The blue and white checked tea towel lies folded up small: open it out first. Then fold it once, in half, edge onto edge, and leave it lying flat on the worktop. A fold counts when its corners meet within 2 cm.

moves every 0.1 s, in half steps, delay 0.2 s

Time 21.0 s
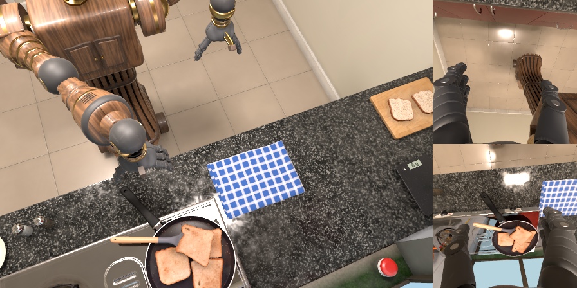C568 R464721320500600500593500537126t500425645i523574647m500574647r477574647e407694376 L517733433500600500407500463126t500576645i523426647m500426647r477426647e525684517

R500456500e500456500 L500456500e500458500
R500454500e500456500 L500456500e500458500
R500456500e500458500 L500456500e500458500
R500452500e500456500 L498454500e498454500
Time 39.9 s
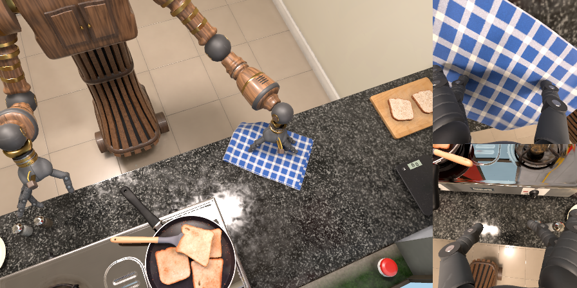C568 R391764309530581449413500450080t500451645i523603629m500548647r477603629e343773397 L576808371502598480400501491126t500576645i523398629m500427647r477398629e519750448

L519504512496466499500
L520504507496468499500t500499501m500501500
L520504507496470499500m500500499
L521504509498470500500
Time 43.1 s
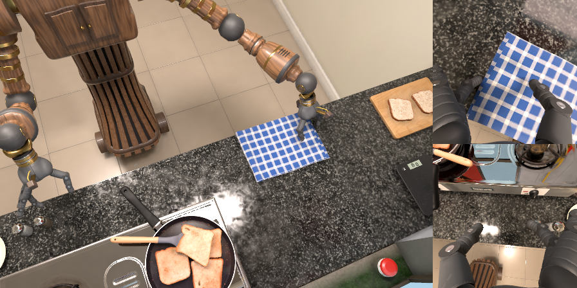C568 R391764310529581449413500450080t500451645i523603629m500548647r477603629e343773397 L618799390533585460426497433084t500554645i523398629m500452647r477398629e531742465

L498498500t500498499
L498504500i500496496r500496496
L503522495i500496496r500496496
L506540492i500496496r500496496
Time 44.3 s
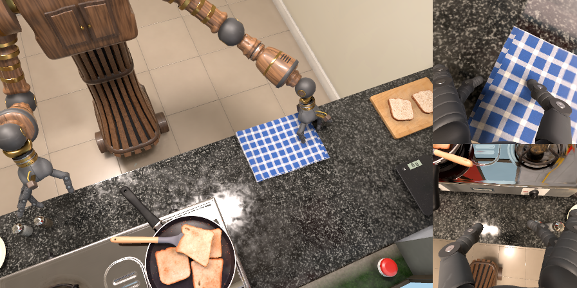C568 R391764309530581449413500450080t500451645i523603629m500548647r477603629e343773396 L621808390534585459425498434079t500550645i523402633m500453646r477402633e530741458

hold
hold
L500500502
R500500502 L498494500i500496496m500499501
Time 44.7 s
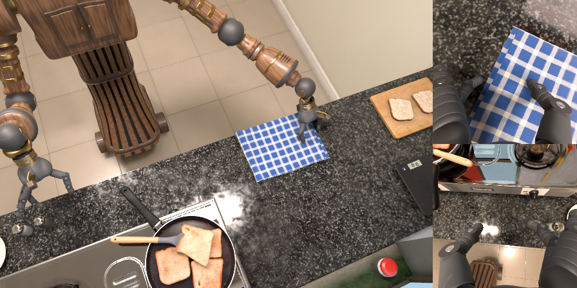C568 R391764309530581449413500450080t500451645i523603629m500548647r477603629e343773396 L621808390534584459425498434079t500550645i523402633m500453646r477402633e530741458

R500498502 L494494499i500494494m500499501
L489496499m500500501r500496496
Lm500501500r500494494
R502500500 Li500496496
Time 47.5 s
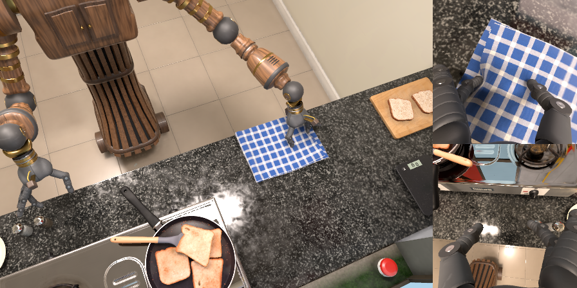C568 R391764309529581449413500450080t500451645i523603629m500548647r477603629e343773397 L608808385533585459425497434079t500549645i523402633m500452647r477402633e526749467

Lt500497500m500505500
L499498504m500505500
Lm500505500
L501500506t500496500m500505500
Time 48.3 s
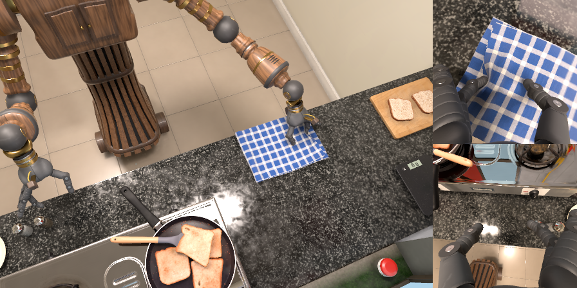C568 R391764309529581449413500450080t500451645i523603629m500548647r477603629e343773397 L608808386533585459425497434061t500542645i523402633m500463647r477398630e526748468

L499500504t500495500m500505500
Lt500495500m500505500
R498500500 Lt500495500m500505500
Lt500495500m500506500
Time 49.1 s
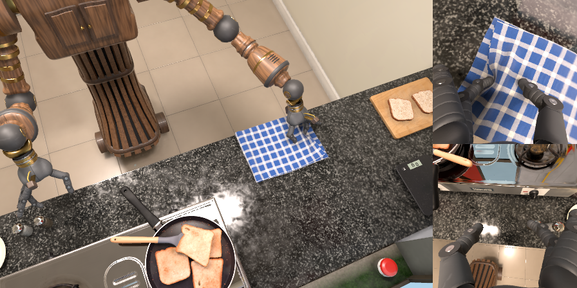C568 R391764309529581449413500450080t500451645i523603629m500548647r477603629e343773396 L608808387533585459425497434043t500533645i523402633m500472647r477398630e526749468

R500498502 L501500504t500494500m500506500
R500500500 Lt500494500m500506500
R498500499 L502500500t500494500m500506500
L504498501t500494500m500506500
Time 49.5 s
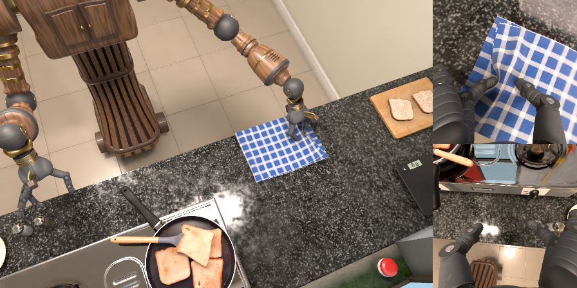C568 R391764310530581449413500450080t500451645i523603629m500548647r477603629e343773397 L609808388533585459425497434030t500527645i523402633m500479647r477398630e526748470

L505498505t500494500m500506500
L503500505t500494500m500506500
L503500505t500494500m500506500
L506500507t500494500m500507500
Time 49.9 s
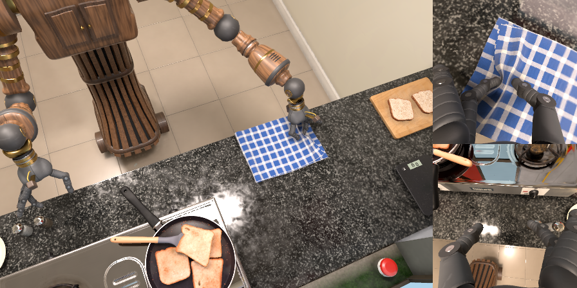C568 R390764309529581449413500450080t500451645i523603629m500548647r477603629e343773397 L610808388533585459425497434018t500520645i523402633m500485647r477398630e527748469

R502500500 L506500507t500494500m500507500
L503498505t500494499m500507499
Lt500494499m500507499
L501496504t500494500m500508499
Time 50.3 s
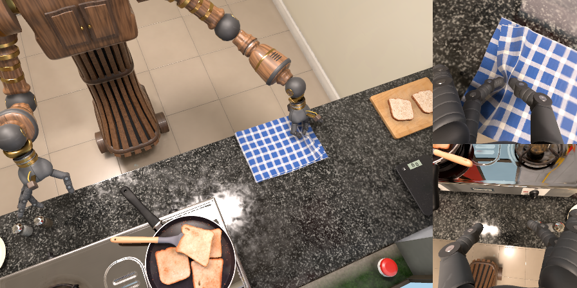C568 R391764309529581449413500450080t500451645i523603629m500548647r477603629e343773397 L611808389533585459425497434005t500514645i523402633m500492648r477398630e527747470

R499498502 L500494502t500494500
R500500500 L502492501t500498499m500505498
R501500498 L503490503t500490496i500497497m500516493r500501500
L503482505t500483492i500501500m500526486r500504503
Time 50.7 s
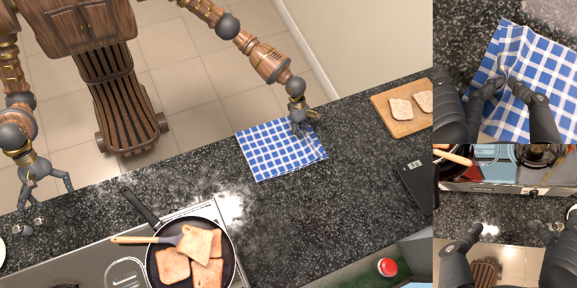C568 R390764310529581449413500450080t500451645i523603629m500548647r477603629e343773397 L611807389533585459425497434002t500513646i523402633m500493649r477398630e527747470

L504472507t500479490i500503503m500531482r500507505
L503460514i500504503r500506505
L501450522i500504503r500504503
L501456520i500504503r500502501
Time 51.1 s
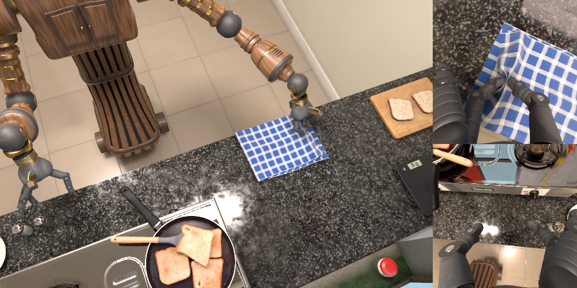C568 R391764309529581449413500450080t500451645i523603629m500548647r477603629e343773397 L612801391533585459425497434001t500512646i523406636m500494648r477408638e529745473

L499478513i500505503r500502501
R499498502 L499494502i500503502r500502501
Lr500505503
L499500494i500503502r500505503
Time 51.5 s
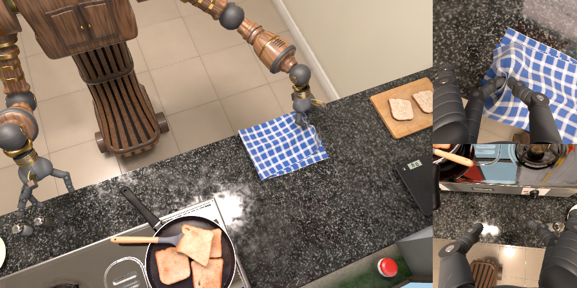C568 R391763310530581449413500450080t500451645i523603629m500548647r477603629e343773397 L612795395533585459425497433001t500512646i523411640m500494648r477411640e531743479

R498500499 L499500496i500503502r500505503
L500498498i500502501r500504502
hold
Lr500502501
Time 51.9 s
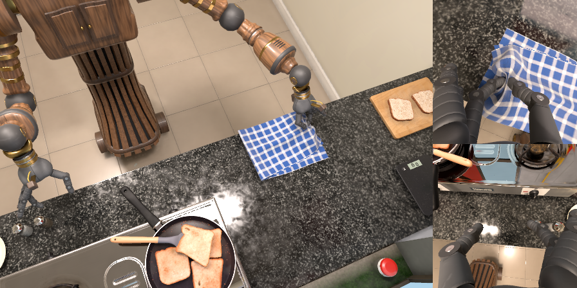C568 R391764309529581449413500450080t500451645i523603629m500548647r477603629e343773396 L612796394533585459425497434001t500512646i523413641m500494648r477415642e531743478

Li500502501r500502501
R502500500 L499490502i500503501r500502501
L486450501496504501500
L469412493492508502500i500503501r500502501
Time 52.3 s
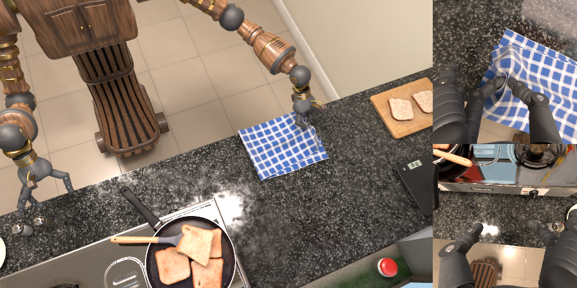C568 R391764309529581449413500450080t500451645i523603629m500548647r477603629e343773396 L612795393533585459425497434001t500512646i523414642m500494648r477418644e531743478

L451404485491508504500i500504502
L440410476491510504500i500505502
L426418467490510502500
L417426463491510504500
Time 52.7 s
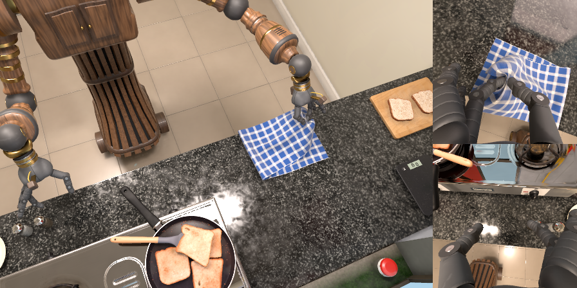C568 R390764310529581449413500450080t500451645i523603629m500548647r477603629e343773397 L602776390529583452421492439001t500512646i523420644m500494648r477420645e535735488

R502500500 L409436458493510506500
R502500500 L402444454493510504500
L391454451495510503500
L380462449497510505500
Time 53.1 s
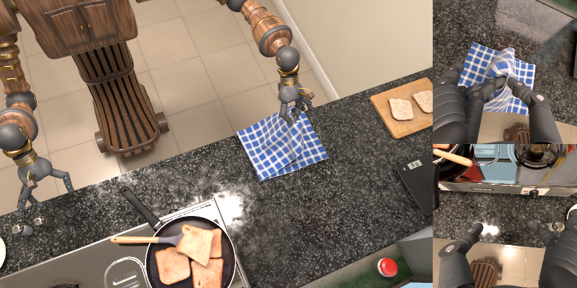C568 R391764310529581449413500450080t500451645i523603629m500548647r477603629e343773397 L582761381524580445418487445001t500513646i523422645m500494648r477420645e536732491

L375470444497512505500
L373480443498512507500
L370492441499510506500
L370500439499510506500
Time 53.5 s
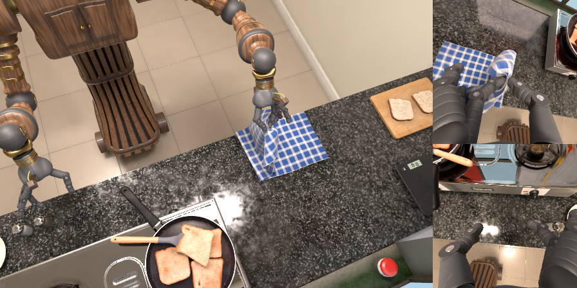C568 R391764310529581449413500450080t500451645i523603629m500548647r477603629e343773397 L554755369516580442414482452001t500513646i523422645m500494648r477420645e529745479

L373510443501510506500
L378518448503510505500
R498498500 L380526449504510507500
L382536449504510509500
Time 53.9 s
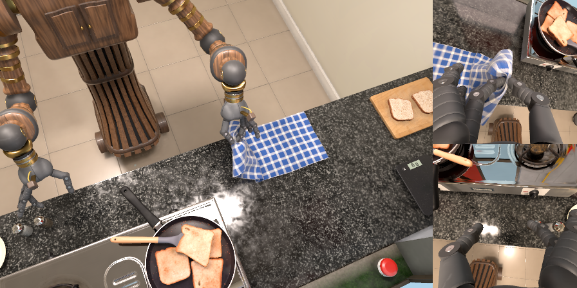C568 R391764309529581449413500450080t500451645i523603629m500548647r477603629e343773397 L530757358510580441412480457001t500513646i523422645m500494648r477420645e514759462

R498498500 L386550448506510509500
L392558446508510508500
L402566452508510508500
L412572460507510511500
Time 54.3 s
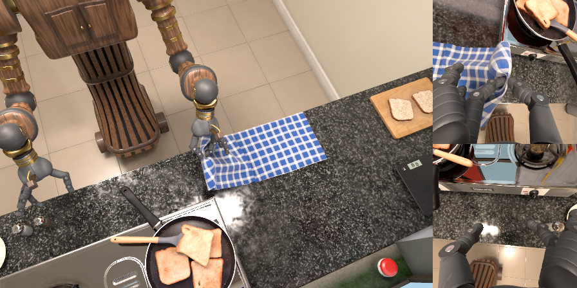C568 R391763310529581449413500450080t500451645i523603629m500548647r477603629e343773396 L505766347501583445410476463001t500513646i523422645m500494648r477420645e485770444

L426580467509510510500
L437588470509510510500
R500500500 L450598473509510510500
R502500500 L464602480509508510500
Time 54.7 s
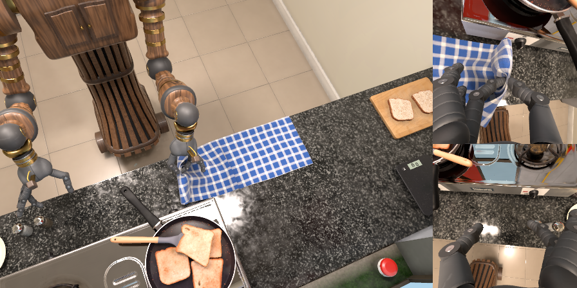C568 R391763310529581449413500450080t500451645i523603629m500548647r477603629e343773396 L486783337490587451410472468001t500513646i523422645m500494648r477420645e464771437

R502500500 L481566490506504507500
R499498502 L493522498
R499496504 L499498502
hold
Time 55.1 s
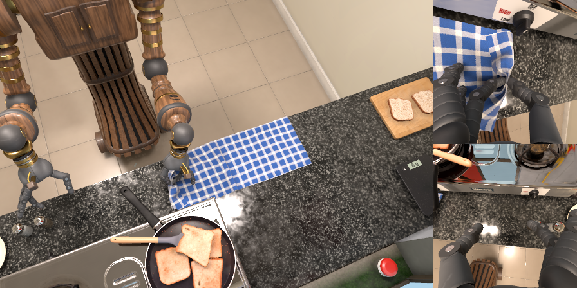C568 R390764309529581449413500451080t500451645i523603629m500548647r477603629e343773397 L479800333483588456410468471001t500513646i523422645m500494648r477420645e459771437

hold
L504500499
Lt500484493i500498499m500525486r500499499
Lt500507500i500490495m500498498r500490494
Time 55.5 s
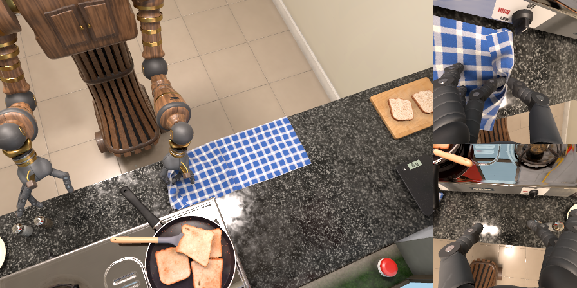C568 R390764310529581449413500450080t500451645i523603629m500548647r477603629e343773397 L479800334483588456410468470001t500513646i523422645m500494648r477420645e459771437

L499496502t500536502i500485492m500461502r500483489
Lt500545501i500481488m500446499r500483489
R498500500 Lt500541499i500484489m500449498r500485489
Lt500529496i500489492
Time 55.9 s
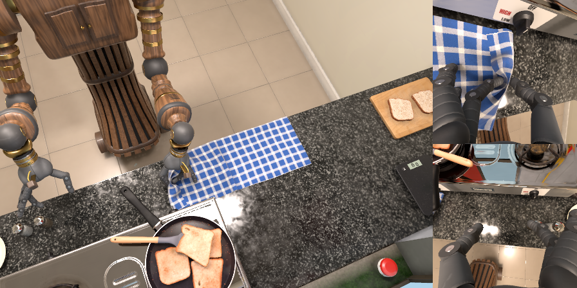C568 R391763310530581449413500450080t500451645i523603629m500548647r477603629e343773397 L479800334483588456410468470048t500534649i523409638m500468651r477407636e460771437

Li500494495m500488497
Lt500508498
hold
Li500497497r500499499
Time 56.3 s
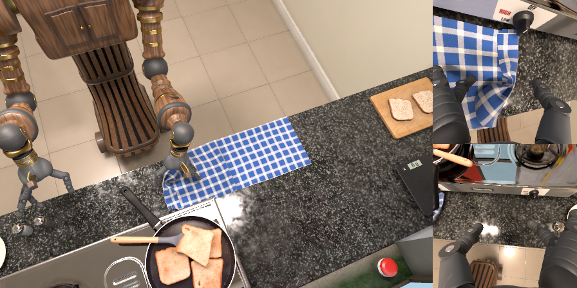C568 R391764309529581449413500450080t500451645i523603629m500548647r477603629e343773396 L479800334483588456410468470104t500561645i523399631m500440647r477398630e459771437

Li500497498
R499498502 L499498502
L498498500i500497497
L499496496
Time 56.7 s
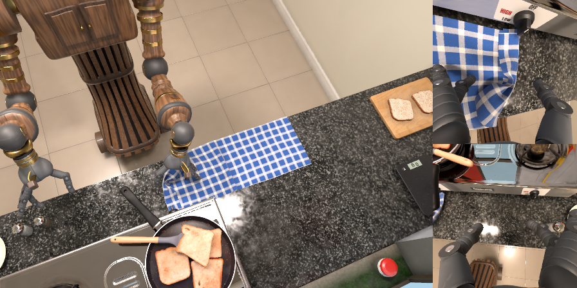C568 R391764310530581449413500450080t500451645i523603629m500548647r477603629e343773397 L480800334483588456410468470105t500562645i523399631m500439647r477398629e459771437

L499490496i500499499
L500482500
R499498502 L510470506500498502500
L526456512502490501500
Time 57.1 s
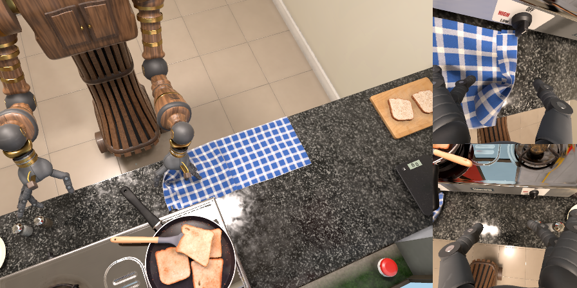C568 R391764309529581449413500450080t500451645i523603629m500548647r477603629e343773396 L479798334483588456410468470105t500562645i523397629m500439647r477397629e459771436

L535458516507482502500
R502500501 L532480515510474506500
R502500500 L525500510510470506500
L523506509510468506500
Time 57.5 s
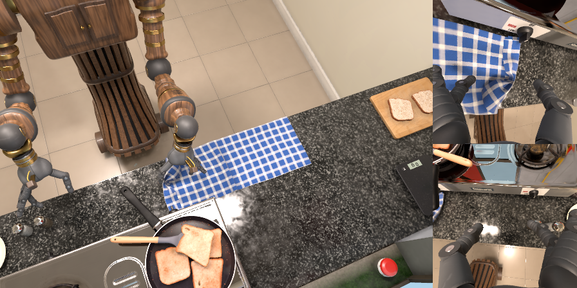C568 R391764309529581449413500450080t500451645i523603629m500548647r477603629e343773396 L485791336486589458414467461105t500562645i523397629m500439647r477397629e463770435

R499498502 L521504511512468505500
L522504513512468505500
L525506510512468505500
L525508510512468505500
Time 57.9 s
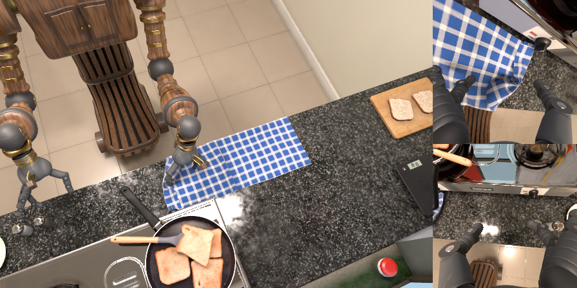C568 R390764310529581449413500450080t500451645i523603629m500548647r477603629e343773397 L490792339492592463430468436105t500562645i523397629m500439647r477397629e466770435

L525506510510466506500
L523504509510466506500
L521504509512468505500
L521506509512470505500
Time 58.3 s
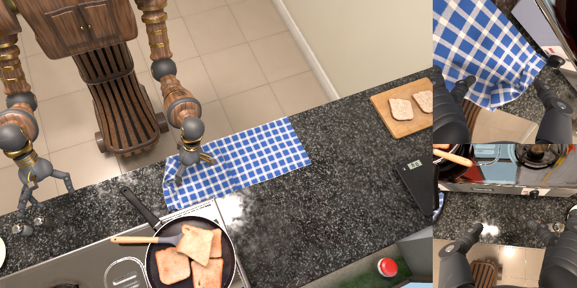C568 R391764309529581449413500450080t500451645i523603629m500548647r477603629e343773397 L496794341496595469451471418105t500562645i523397629m500439647r477397629e469769434

L523506509510468506500
L523506509510468506500
L523504509512468505500
L524504513512468505500
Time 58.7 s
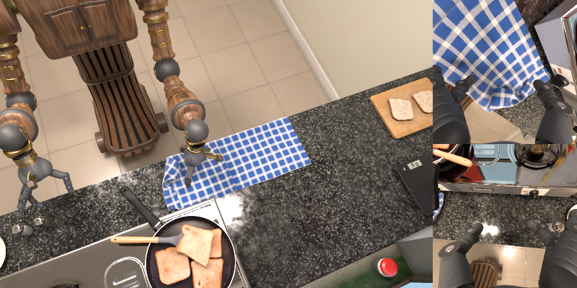C568 R391764309529581449413500450080t500451645i523603629m500548647r477603629e343773396 L501795343498597476474476407105t500562645i523397629m500439647r477397629e472767432

L528514514514474507500
L538536513523484509500
L532550504525494510500
L505552495523500511500
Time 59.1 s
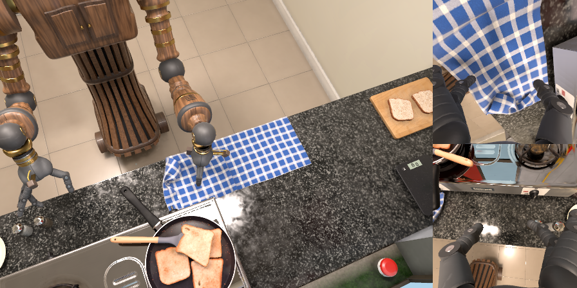C568 R391763310530581449413500450080t500451645i523603629m500548647r477603629e343773397 L507798346498599485492485401105t500562645i523397629m500439647r477397629e476766431

L476538487516500508500
L451516483507500502500
L439502480500500502500
L437498478499500506500
